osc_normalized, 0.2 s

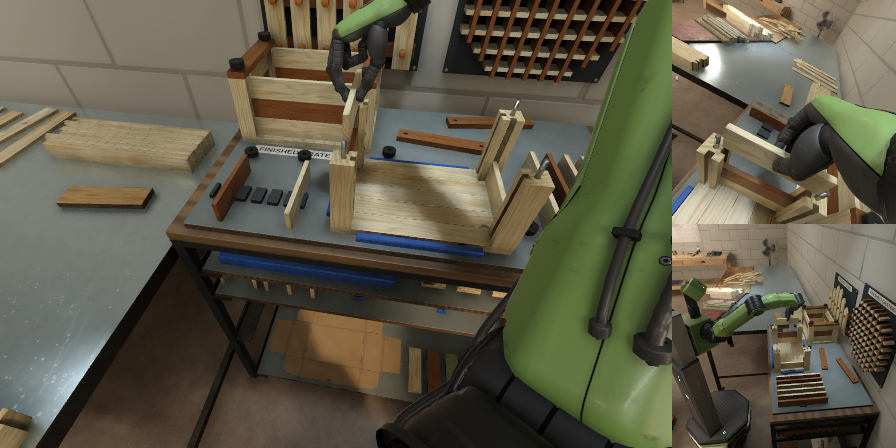R 508 -357 1070, -9 16 -98, 69 72 5, 5, tips 15 37 124, 24 57 125, 6 57 125, -10 43 56. Base. Head -35 47. Camera 116 -47 1298, 56 -39 -73, -58 -82 0

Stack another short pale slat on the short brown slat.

[-0.004, 0.001, -0.044, 0.004, 0.003, 0.001, 1.00, 0.000, 0.000, 0.000, 0.000, 0.000, 0.000, 0.000, 0.000, 0.000, 0.000, 0.000, 0.000, 0.000, 0.000, 0.000, 0.000, 0.000]
